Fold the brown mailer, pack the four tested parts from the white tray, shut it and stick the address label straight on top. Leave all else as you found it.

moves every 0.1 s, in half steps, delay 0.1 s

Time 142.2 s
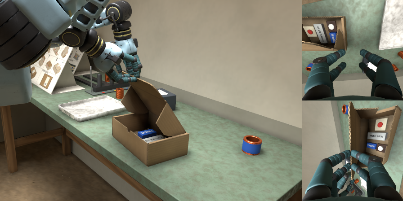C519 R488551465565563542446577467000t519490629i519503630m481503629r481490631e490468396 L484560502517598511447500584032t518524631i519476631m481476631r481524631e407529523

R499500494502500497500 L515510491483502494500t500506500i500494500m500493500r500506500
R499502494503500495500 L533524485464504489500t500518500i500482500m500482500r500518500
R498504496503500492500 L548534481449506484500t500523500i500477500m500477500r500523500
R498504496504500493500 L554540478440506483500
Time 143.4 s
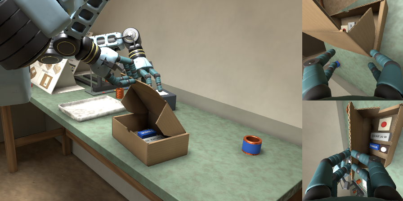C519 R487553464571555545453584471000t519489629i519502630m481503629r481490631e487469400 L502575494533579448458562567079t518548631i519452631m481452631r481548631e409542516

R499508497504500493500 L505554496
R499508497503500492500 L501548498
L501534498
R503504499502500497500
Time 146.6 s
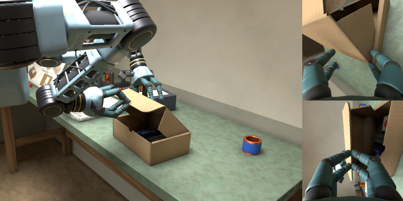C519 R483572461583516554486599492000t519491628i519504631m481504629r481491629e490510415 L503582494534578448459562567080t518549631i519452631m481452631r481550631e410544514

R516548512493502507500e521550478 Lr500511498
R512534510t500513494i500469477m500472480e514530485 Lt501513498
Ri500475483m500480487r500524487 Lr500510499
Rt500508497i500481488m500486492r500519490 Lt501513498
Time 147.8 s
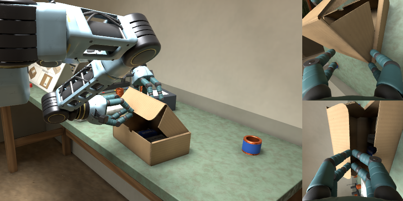C519 R485579462583521552483598489000t519492631i519505631m481503630r481490631e493518412 L503582494533579448458562567080t519549631i519452631m481452631r481549631e410544514

Rt500503498r500507497
Lr500507499
R502500501t500502499i500494497m500496498r500505498 L497510501t499498500i500509500m500509500r500493501
R503500502t500501499i500496498m500497499r500503498 L496522500495500497500t499485500i500523499m500523499r500477500
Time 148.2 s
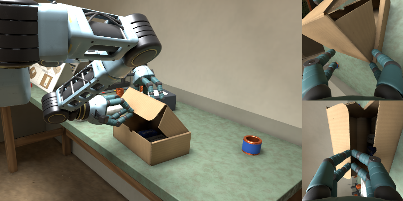C519 R485579462583521552483598489000t519492630i519504631m481502630r481490631e493518412 L504581494533578448458562566083t519552631i519452631m481452631r481552631e410544515

Rm500498499 L494528498493500496500t499475499i500535495m500535495r500463496
R503502502 L496524495t500481499i500526496m500525496r500471497
Rt500503499i500494497m500495497r500505498 Lt500484498i500519496m500515496r500480496
Rt500504499i500493497m500493497r500506498 Lt500494499i500512498m500498500r500492498
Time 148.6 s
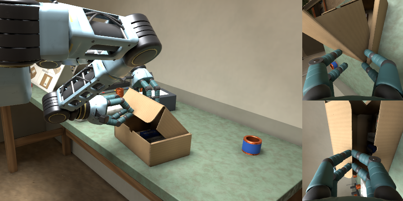C519 R485579463583521552482598488000t519492630i519503630m481503630r481491629e493518412 L503584496535576446459565564048t519533631i519468631m481482628r481530631e409545514

Lt500498500i500508499m500492502r500497499
Rt500503499 Li500508499m500490502r500499499
Lt500501500i500506499m500492502r500501500
Lt500502500i500504500m500494501r500502500
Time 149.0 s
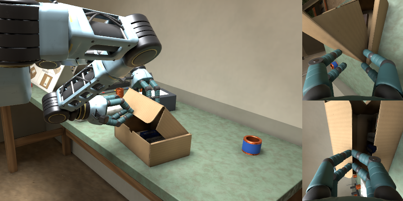C519 R485580463583521552482598488000t519492630i519503630m481504631r481492630e493518412 L503584495535576445459565564047t519531631i519468631m481476629r481530630e408546514

L499506490i500503500m500495501r500503501
L500506488t500502501m500496501
L501506487503502502500i500502500m500496500r500503500
L502506485505502503500i500501500m500497500
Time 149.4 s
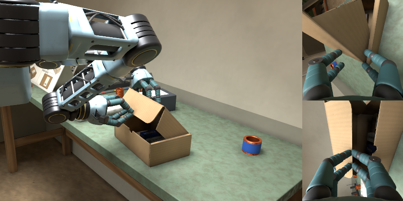C519 R485580463583521552482598488000t519492630i519504631m481504631r481492630e493518412 L503584495535576445459565564050t519534631i519468630m481471631r481532631e408546514

L504506486t500501500r500502500
L504506486506500502500r500502500
L504506486508500503500m500499500
L504506486
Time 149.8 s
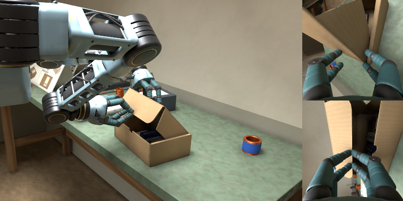C519 R485580463583521552482598488000t519492630i519503630m481504631r481492630e493518412 L504584494534577446458564565051t519536631i519468630m481469631r481534631e409545514

L504506486
L505506484505502503500i500501501
L507506485506502502500
L506506487508500503500
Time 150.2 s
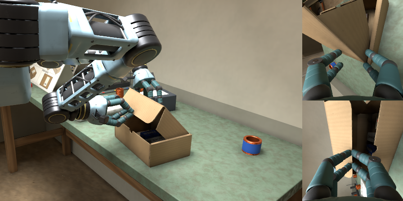C519 R485580463583521552482598488000t519491630i519503631m481504631r481492630e493518412 L504584494533579448457562566053t519536631i519467630m481468631r481535631e410545514

L503506488
R502498501
hold
L501506491502502501500
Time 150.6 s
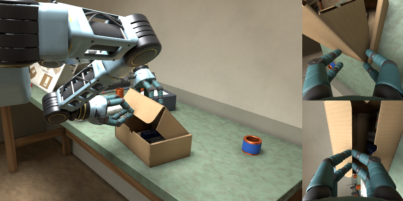C519 R485579463583521552482598488000t519491630i519503631m481504631r481492630e493518412 L505584493533580450456560567054t519537631i519466631m481468631r481535631e411544514

hold
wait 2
R504498498 L501504491501502498500
R510498492499500502500t500502499i500496497m500496497r500503498 L498504499493502493500i500501500m500499500
R517498487498500503500t500495500i500506499m500506499r500495500 L494502506484502488500t500499500i500500501m500497500r500501500
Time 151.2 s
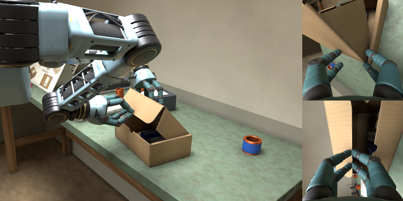C519 R485579463583521552482598488000t519491630i519503631m481504631r481492630e493518412 L505584493532580450456560567054t519537631i519466631m481468631r481535631e411544514

R517496487497502505500t500488501i500516500m500516500r500488501 Li500498500m500496500
R514496492496500510500t500487501i500519501m500518501r500486501 L496502502493502496500
R508496495494500513500t500488501r500488501 L498504499502502501500r500502501
R506498499490500515500t500495500r500491501 L500504496507502504500t500502501i500499500
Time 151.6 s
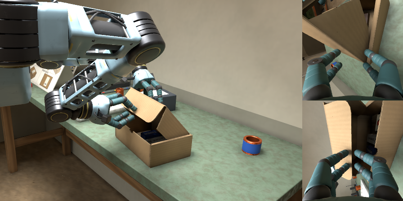C519 R487579461582523552480597487017t519481631i519515631m481515631r481483630e495517410 L504584494535575444460566564054t519534631i519464631m481465631r481534630e410546514

R504500498488500519500i500503500r500493501 L502504494512500507500t500503501
R503506499485500524500 L503504492516500508500r500504501
R501514498482500529500m500501500r500499500 L503506492518500509500
R499520497480500532500r500502500 L503508492520500510500t500504500i500501500r500504500
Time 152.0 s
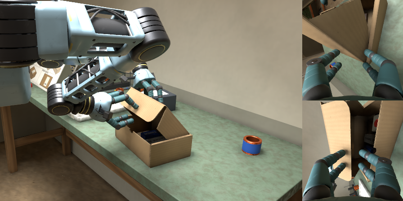C519 R487579461580533550472594482030t519476631i519523631m481522631r481474631e498514408 L505584494533579448458562567055t519534631i519463631m481464631r481534631e411545514

R499524497478500535500r500503500 L503508492519500512500
R499524497476500537500r500503500 L503510492520500513500r500505500
R499524497477500540500t500502500i500495499m500495499r500505499 L503510492522500514500t499505501i500502501
R499522497476500542500t500501500i500501500m500500499r500503500 L503510492524500515500
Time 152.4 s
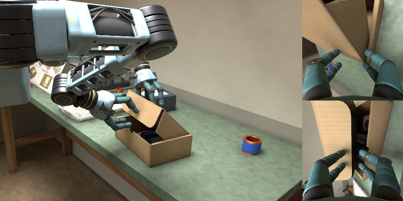C519 R487582461573551545457586472030t519476631i519523631m481523631r481474631e502513404 L505585493528585455455553572055t519534631i519463631m481464631r481534631e413543514

R499520497477500540500i500501500m500501500r500503500 L503510492524500515500t499506501r500506500
R495518497479500534500 L503510495522500514500t500506500i500502500
R493520496482500529500 L503512495522500514500r500506500
R492524495485500524500t500498501r500499501 L502512497523500512500t500506500r500506500
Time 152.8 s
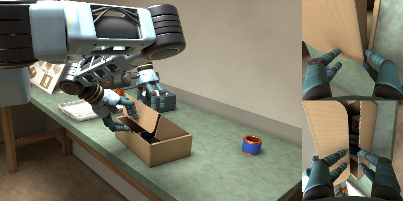C519 R486586460561569538441572463028t519478631i519523631m481523631r481478631e506512398 L505586492522591465452541577055t518535631i519463631m481464631r481535631e417541513

R490526494489500517500 L499512497523500512500
R490526494494500513500 L499512497521500511500t500506500r500506500
R492520495r500499500 L498510499518502509500
Rr500499500 L498510499i500503500r500505500
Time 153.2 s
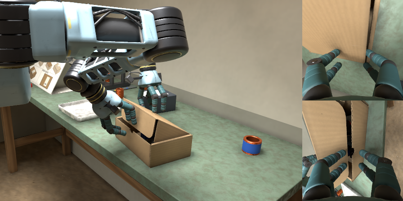C519 R484589459554577533434563459029t519477631i519523631m481523631r481478631e507513397 L506586492516595474449531581057t519536631i519463631m481464631r481536631e421539511

Rr500498500 Lt500502500m500502500r500501500
R500502500499500502500t500498500r500499500 L498508499503500502500t500495500i500509500m500509500r500491500
Rr500498500 Lt500489499i500517498m500516498r500481498
Lt500485498i500523496m500521496r500475496
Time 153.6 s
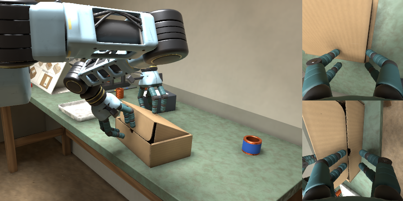C519 R483591459552579533433562459029t519478631i519523631m481523631r481478631e507514396 L506587492514597478449526582058t519537631i519462631m481466631r481539631e422538511

Rt499497501 Lt500490498i500518497m500511497r500486497
L499508494506500502500t500492499i500513499m500501500r500496499
L501510491515500507500t500495500i500508500m500493502r500504501
R501498498501498498500t500496501r500497500 L502512489520500510500t500496500i500506500m500491502r500507502
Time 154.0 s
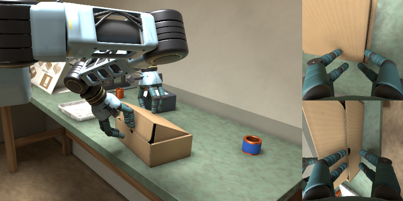C519 R483591459552579532433561458029t518478631i519523631m481523631r481478631e507514396 L506587492514597478448526582051t519533631i519466630m481482628r481520629e422538511

R499498497503498495500 L502512489520500513500t500497500i500504501m500492502r500507502
R500498496505498492500r500497501 L503512492520500513500t500497500i500503501m500494501r500506501
R500496496506500490500 L503512492519500512500t500498500i500501501m500496501r500505501
R500496496506500490500t500496501 L502514494516500508500m500497500r500504500
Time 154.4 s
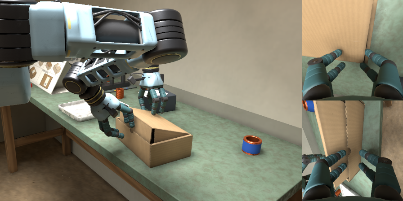C519 R483591458553578534434563459029t518478631i519523631m481523631r481477631e507514397 L506587492509598485448517583050t519535631i519468630m481473630r481527631e425537509

L502512494513500506500i500500501r500503500
Rt501495501 Li500499501m500498500
Lr500502500
L499510497
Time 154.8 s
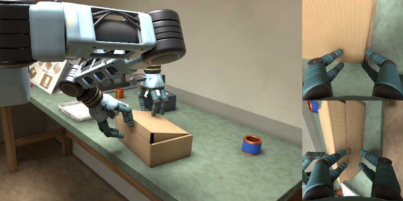C519 R483591458556575535437567460029t518477631i519523631m481523631r481477631e506515398 L506588491506599490447511584050t519535631i519469630m481470630r481531631e428536508

hold
Lm500499500
R501488498t500496500
R498466496
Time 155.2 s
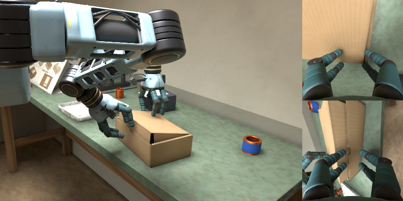C519 R483591458557574536437567460030t519477631i519523631m481523631r481477631e506515398 L506588491505599491447511584050t519535631i519469629m481470631r481532631e428536507

R499448494498500503500
R506442494493500512500 Li500498501
R514452497485500524500t499500500r500501500 Lt500498500
R524466499480500532500t500503500
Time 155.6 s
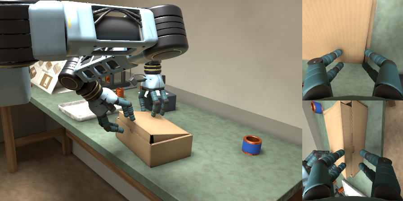C519 R482585458555576535436565460033t519474631i519523631m481523631r481475632e507511396 L506588491505599491447510584050t519535631i519468630m481469631r481532631e428536507

R531478503475500539500t500503500 Lt500499500
R537484505474500541500
R536490506476500542500t500501500e516488463
R533500504477500540500e512498470
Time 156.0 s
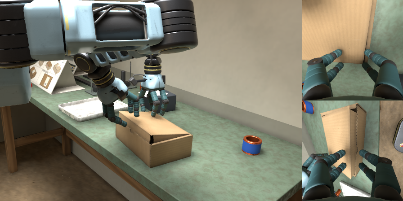C519 R486581458541588525426548453030t519476631i519523631m481523631r481476632e511508389 L506588491505600492447510585050t519535631i519468630m481469631r481532631e428536507

R522514502481500533500
R509530496488500523500
R497540493
R491544492
